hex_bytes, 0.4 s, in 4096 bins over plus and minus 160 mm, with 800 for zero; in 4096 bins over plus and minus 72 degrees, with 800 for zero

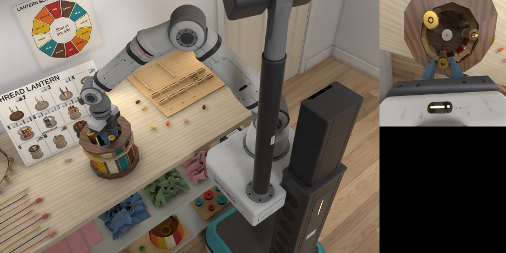R -364 915 843, 0 100 0, 49 0 87, 35. Base. Camera 1092, -6 72 69, 100 9 0

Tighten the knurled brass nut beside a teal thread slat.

80580C8047FE7FC24BAD9800800800
